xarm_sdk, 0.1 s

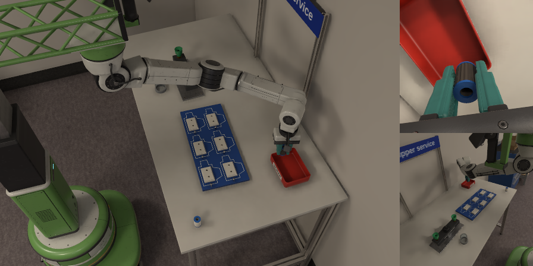R 905 -210 99, -1 0 -100, -97 26 1, 26. Base. Camera 395 -985 1348, 14 60 -79, 96 -27 -4
arm.set_servo_cartesian([905.0, -209.8, 98.8, 179.7, 0.0, -104.8])
arm.set_gripper_position(233)
base.move(0.0, 0.0, 0.0)

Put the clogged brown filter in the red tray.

arm.set_servo_cartesian([917.3, -237.4, 95.2, 180.1, 0.0, -107.2])
arm.set_gripper_position(187)
base.move(-0.1, 0.0, 0.0)
